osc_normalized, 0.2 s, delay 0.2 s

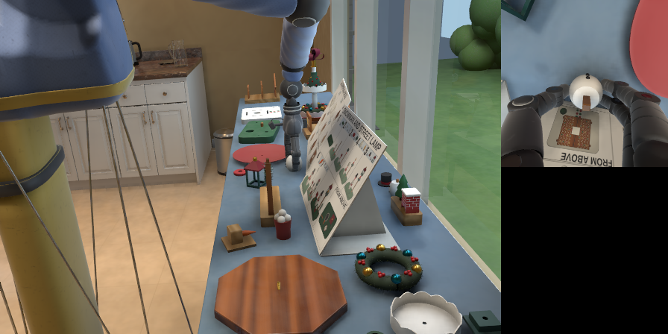R 663 258 35, 0 0 -100, 13 99 0, 50, tips 0 -36 177, 15 37 178, -15 37 178. Base. Camera 306 -1178 570, 13 93 -35, 98 -16 -8

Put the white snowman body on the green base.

[0.020, -0.045, 0.154, -0.003, -0.002, -0.047, 0.54, 0.000, 0.008, 0.003, 0.000, -0.008, -0.001, 0.000, -0.009, -0.001, 0.000, 0.000, 0.000]
